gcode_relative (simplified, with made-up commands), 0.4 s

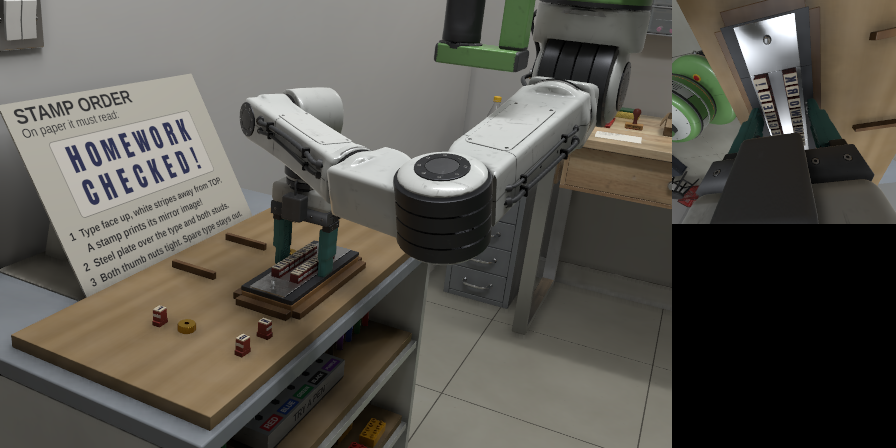R 655 161 56, 0 0 -100, 100 0 0, 64. Base. Camera 184 1010 487, 42 -84 -35, -88 -47 7

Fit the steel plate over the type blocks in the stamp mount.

G91 G1 X2.9 Y-3.8 Z27.3 A0.0 B0.0 C-3.9 S31.2
